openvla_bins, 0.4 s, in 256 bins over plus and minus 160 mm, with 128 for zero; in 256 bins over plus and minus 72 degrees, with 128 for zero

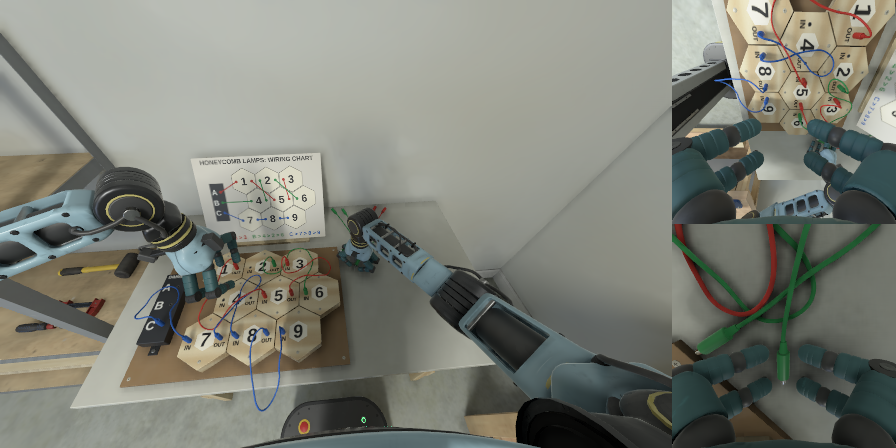R 73 144 782, -1 67 74, 88 35 -31, 24, tips 18 -20 109, 19 20 109, -19 20 109, -19 -20 109. L -218 107 456, 23 63 74, -9 -74 66, 40, tips 19 28 112, 19 -28 112, -19 -28 112, -19 28 112. Base. Head -5 48. Camera 672, 0 -67 -74

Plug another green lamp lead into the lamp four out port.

124 135 125 127 128 129 31 128 132 128 128 124 128 128 124 128 128 132 128 128 128 128 128 128 128 89 128 128 128 128 128 128 128 128 128 128 128 128 128 128 128 128 128
